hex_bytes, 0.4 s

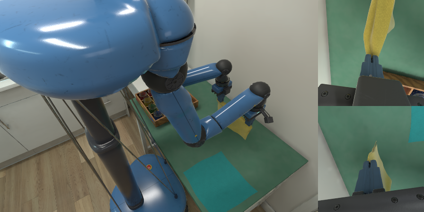R 396 725 568, 12 99 7, -86 14 -48, 2. L 299 724 740, 13 99 7, -86 14 -49, 2. Base. Camera 920, -5 71 70, 100 7 0

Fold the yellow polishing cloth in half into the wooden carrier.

7AA80E7F7800800800F827AD80C7FB800800800F35800800800
